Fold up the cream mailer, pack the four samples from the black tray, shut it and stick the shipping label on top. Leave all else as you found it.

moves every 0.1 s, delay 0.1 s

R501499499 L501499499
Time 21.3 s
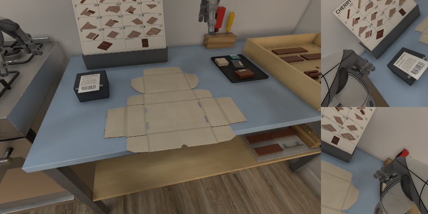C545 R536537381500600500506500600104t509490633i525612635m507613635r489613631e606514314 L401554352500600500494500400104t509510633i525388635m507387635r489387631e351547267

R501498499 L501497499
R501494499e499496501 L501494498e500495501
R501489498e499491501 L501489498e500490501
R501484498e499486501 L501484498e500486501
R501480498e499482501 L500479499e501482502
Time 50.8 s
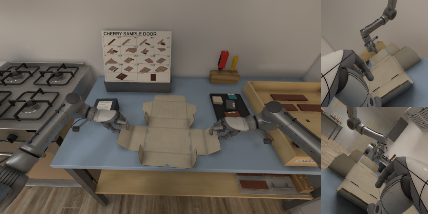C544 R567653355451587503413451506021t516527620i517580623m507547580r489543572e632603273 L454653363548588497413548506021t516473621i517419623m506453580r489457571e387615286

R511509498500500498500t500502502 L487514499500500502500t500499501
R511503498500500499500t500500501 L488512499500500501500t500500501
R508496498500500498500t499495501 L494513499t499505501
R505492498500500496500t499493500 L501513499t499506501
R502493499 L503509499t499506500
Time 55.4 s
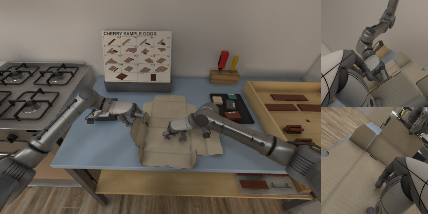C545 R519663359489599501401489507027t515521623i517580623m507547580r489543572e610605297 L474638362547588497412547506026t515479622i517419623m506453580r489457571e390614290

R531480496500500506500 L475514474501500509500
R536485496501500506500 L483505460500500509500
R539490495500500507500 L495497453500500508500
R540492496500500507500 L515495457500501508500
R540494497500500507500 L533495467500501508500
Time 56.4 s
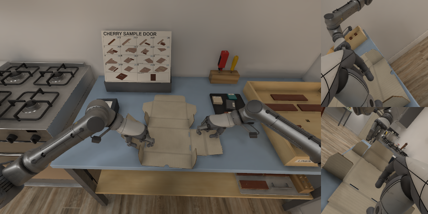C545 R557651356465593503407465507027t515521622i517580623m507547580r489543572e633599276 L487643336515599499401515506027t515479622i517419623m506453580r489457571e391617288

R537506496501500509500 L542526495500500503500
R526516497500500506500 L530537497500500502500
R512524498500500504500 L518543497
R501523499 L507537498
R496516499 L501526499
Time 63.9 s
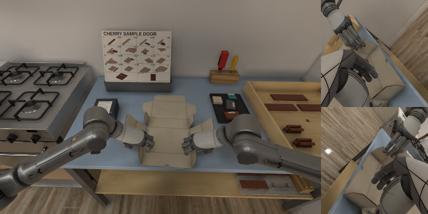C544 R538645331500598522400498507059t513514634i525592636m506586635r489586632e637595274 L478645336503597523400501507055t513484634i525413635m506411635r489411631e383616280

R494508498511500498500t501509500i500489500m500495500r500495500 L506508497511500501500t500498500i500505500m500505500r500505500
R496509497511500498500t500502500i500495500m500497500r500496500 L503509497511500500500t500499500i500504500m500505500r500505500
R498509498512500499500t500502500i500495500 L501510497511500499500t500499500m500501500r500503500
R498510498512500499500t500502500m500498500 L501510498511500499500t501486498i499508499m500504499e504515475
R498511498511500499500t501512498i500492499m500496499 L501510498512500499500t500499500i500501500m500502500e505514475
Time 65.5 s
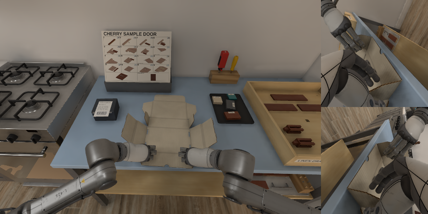C544 R535655332504581559400500507034t514525634i525575636m506576635r489576632e630616254 L482655336503581558400499507034t515474634i525424636m506424636r489423631e388629259

Rt501505500i500494500m500495500r500494500 Lt501495500i500505500m500506500r500505500
Rt501504500i500494500m500495500r500494500 Lt501495500i500505500m500506500r500505500
Rt501504500i500494500m500495500r500494500 Li500505500m500506500r500505500
Rt501504500i500494500m500495500r500494500 Lt501496500i500506500m500506500r500505500
Rt501504500i500494500m500495500r500494500 Lt501496500i500506500m500506500r500505500
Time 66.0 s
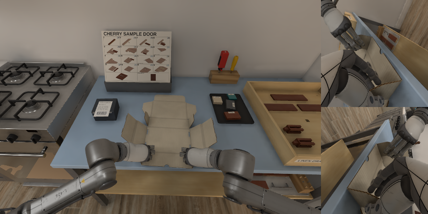C544 R535655332504581559400500507019t515532634i525565636m506568635r489567632e630616254 L482655336503581558400499507018t516467634i525432636m506434636r489431631e388629259

Rt501504500i500494500m500495500r500494500 Lt501495500i500506500m500506500r500505500
Rt501504500i500494500m500495500r500494500 Lt501495500i500506500m500506500r500505500
Rt501504500i500493499m500495500r500494500 Lt501495500i500506500m500506500r500506500
Rt501505500m500495500r500494500 Lt501495500i500506500m500506499r500506500
Rt501505500m500495500 Lt501495500i500506500r500506500
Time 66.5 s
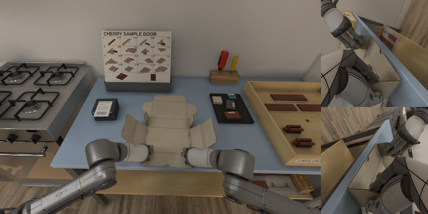C544 R535655332504581559400500507006t516537634i525557635m506561635r489559632e630616254 L482655336503581558400499507004t517461635i525441636m506442636r489439632e388629259

Rt500503500i500499500m500495500 Lt500499499i499502499m500501499r500506500
Rt500505498i499497499m500499499r500496499 Lt501489496i498506497m500504498r500507500
Rt501516494i498491496m500498497 L500500499t502478491i497511494m500507497
Rt503525489i497486493m500496496r500495498 Lt503470487i498512493m500508496r500505498
Rt503527488i497486493m500495497r500495498 Lt503471487m500506497r500506497
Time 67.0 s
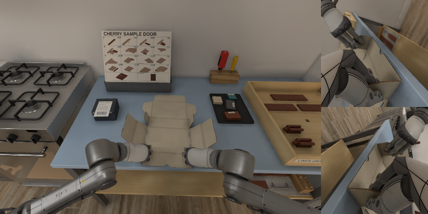C544 R535655332504581559400500507000t517540634i525554635m506556634r489555632e630616254 L482655336503581558400499507000t517460634i524446635m506445635r489445633e388629259

R499499499499500500500t503527489 L500499499t503470487i497513494m499508496
R499498501496500500500t502526489 L500498501497500500500t503471488r500505497
R500497504492500501500t502526489r500494497 L501497504492500500500t503471487
R500497507487500501500t502526489 L501496507487500500500t503471487
R500497509483500501500t502526489m499496499 L501496509483499501500t503471487
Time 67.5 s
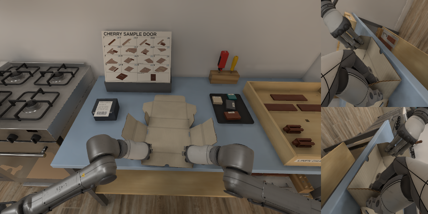C544 R535654334504587549400500507000t517540634i525554634m507555633r489555632e631612262 L482654337503587550400499507000t517459634i523446635m506445635r489445632e387626266

R501497510481500502500t502526489r500495498 L501497510481499501500t503471487i499513494
R501499511480501502500t502526489i497487494 L501499511480499501500t503471487r500504498
R501500511480501502500t502526488 L500500511480500501500t502471487i499512494
R501501511480500502500t502526489 L500501512480500502500t502471488e510488532
R501502512480500502500t502526489m500496498 L500502513480499502500t502472488i497511495e513490530
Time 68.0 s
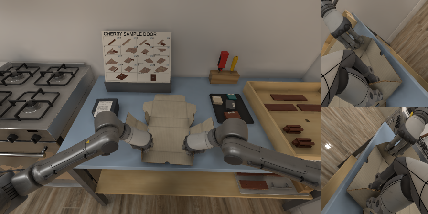C544 R536654338501598517400500507000t517541634i527554635m506555634r489555632e631598281 L482654342500598518400499507000t517459634i526446635m506446635r489446631e390618286

R501502512480501502500t502526489 L501502512480499501500t502472488
R502503513480501502500t502526489 L501503512480499501500t502472487
R502505513480500502500t502526489i494486494 L501504513480499501500t502472488i497512495
R502506513480500501500t502525489 L500506513480499502500t502472488
R501507512481500501500t502525489i494486493r500494497 L500507512481499502500t502472488
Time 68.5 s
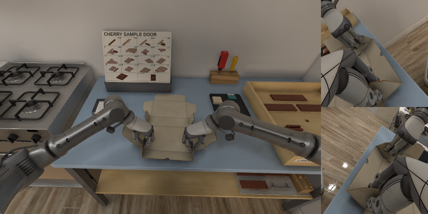C544 R536653343499598482400500507000t517541634i528554635m506555634r489555632e625592295 L482653347498599483400499507000t517459634i525446635m506445635r489445631e397612300

R501509512486501501500t502525489 L501509512485499501500t502472488
R502511511491501501500t502526489i493486493 L501511511490499501500t502472488
R502512510495500500500t503526489i493489495r500495498 L500512510t503472487i497514493
R502512509t503526489 L500513509t503472488
R502513508t503526489 L500514508500500500500t503472488
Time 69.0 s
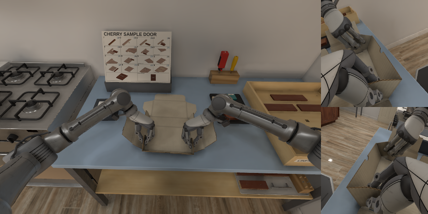C544 R536655348498594467400500507000t517541633i528554635m506556634r488557633e618592301 L483655352497595468400499507000t517459634i529447635m506445635r489444632e404610307

R502513507t503525489i494487494r501492497 L499513507t503472488i493512494
R500511505501500500500t502525490i494487494 L499512505t504471488
R500509503t502525490m500494497 L499510502t504472488i493513494
Rt502525490r500491496 L500507500t504472488
Rt502525490 L500505499t504472488m500509495
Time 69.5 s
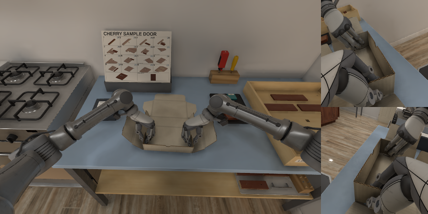C544 R537658351497594467400500507000t517541633i524554635m507556634r489557633e615593301 L483658355497594467400500507000t517459634i527446635m506445635r489444632e406610308

Rt502525490 Lt504472488
Rt502525490 Lt504472488
Rt501519493i498490496m499496498r500493497 Lt504472487
R499501499t500507498i499496499m500499499r500498499 Lt504472487i494514493
R500499500500500500500t500500499i500501500m500501500r500501500 Lt504472487
R500498500t500500499 Lt504472488
R500496502t500500499i500501499m500501500r500501500 Lt504472488
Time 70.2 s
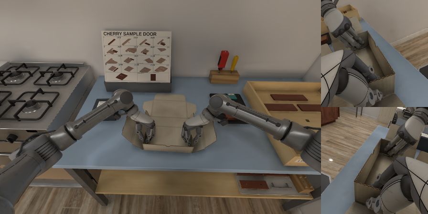C544 R537658351497594467400500507000t517540634i524555635m507557634r488557633e615593301 L483658355497594467400499507000t517459634i527446635m507445635r489444632e406610308

R500494510t500500499i500501500m500501500r500501500 Lt504472488
R501492519t500498500i500503500m500503500r500503500
R502489528499500500500t499494500i500509500m500508500r500507499
R502488534t498490501i500513500m500512501r500515500
R503490537t498489501i500515501m500513501r501510499
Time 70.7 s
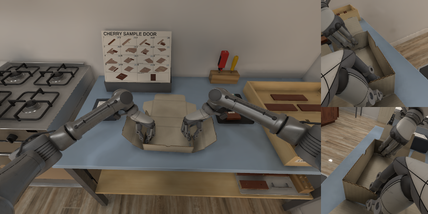C544 R537654359497594466400499507007t516537633i524559635m507560634r488561633e611591306 L483658355497594467400499507000t517459634i527446635m507445635r489444632e406610308

R503495538t498489501i500513501m500513501r500512499
R503499538t498490500i500511500m500511500r500510499
R502502536t499494500m500507500
R502502529t500498500
R501502519
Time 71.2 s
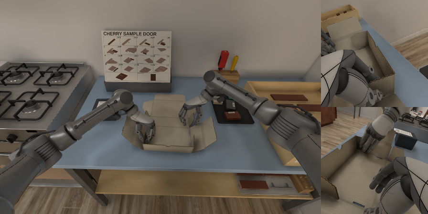C545 R539652379497594465400499507041t514521634i524579635m507579635r488579632e593586318 L483658355497594467400499507000t517459634i527446635m507445635r489444632e406610307

R501501509
hold
hold
Lt506472488i494515493m499510495
hold
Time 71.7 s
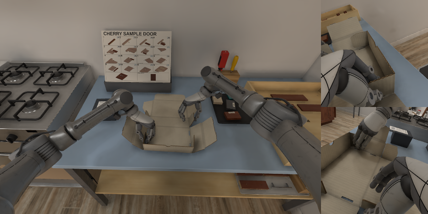C545 R539653384497594466400499507042t514522634i525580635m507580635r488580632e584584321 L483658354497594467400499507000t517459634i527446635m507445635r489444632e406610307

hold
hold
R500499497 Lt506471487i492515492
hold
hold
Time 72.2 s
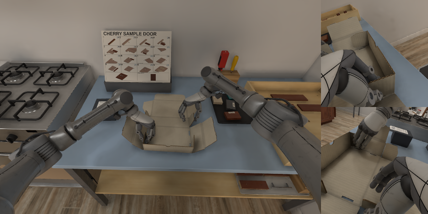C545 R539653384497594466400500507042t514522634i525580635m507580635r488580632e585584321 L483658354497594467400499507000t517459634i524446635m507445635r489444632e406610307

Lt507471487i500513494m499510494
Li501512495
hold
Rt501505500i500497500m500497500r500496500 Lt506472488i497514494
Rt501506500i500496500m500495500r500494500
